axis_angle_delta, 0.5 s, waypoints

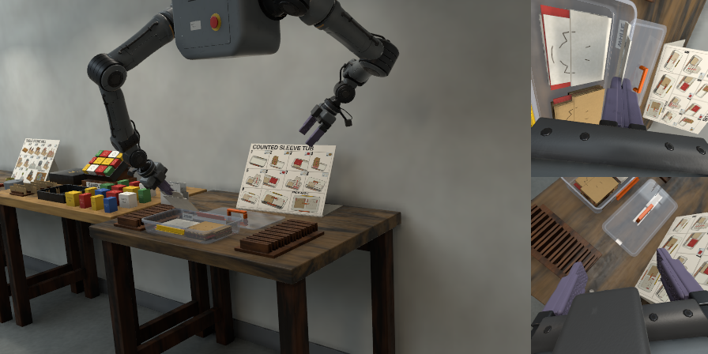R 389 71 1141, -39 56 -74, 53 79 32, 94. L 39 470 960, 67 9 -74, 74 9 67, 0. Base. Camera -1108 -1337 1398, 66 73 -19, 73 -68 -6

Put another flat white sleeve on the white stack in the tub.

right position: 0.0 0.0 0.0
left position: -0.2 0.0 -2.4; rotation: -0.40 0.50 0.77 0.2
